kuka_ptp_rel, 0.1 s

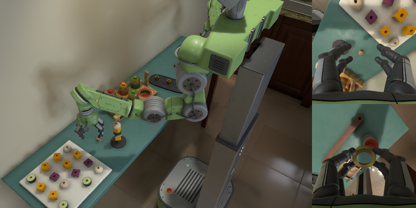R joints 57 18 70 14 135 127 -141, 371 -639 145, 0 0 -100, -77 -64 0, 39, tips 19 -27 146, 18 28 146, -18 28 146, -18 -27 145. L joints 35 -12 79 45 60 -148 -115, 434 440 140, 0 0 -100, 77 64 0, 60, tips 19 38 147, 18 -38 147, -18 -38 146, -18 38 147. Torso joints 759. Base. Camera -254 931 1131, 39 -59 -70, -82 -58 3

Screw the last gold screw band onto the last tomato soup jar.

R: PTP_REL {A1 0.66, A2 0.45, A3 -0.78, A4 -0.11, A5 0.71, A6 -0.57, A7 -1.30}
R: GRIP(24.0)
L: PTP_REL {A1 0.00, A2 0.05, A3 -0.05, A4 -0.02, A5 -0.01, A6 0.01, A7 -0.01}
L: GRIP(60.2)
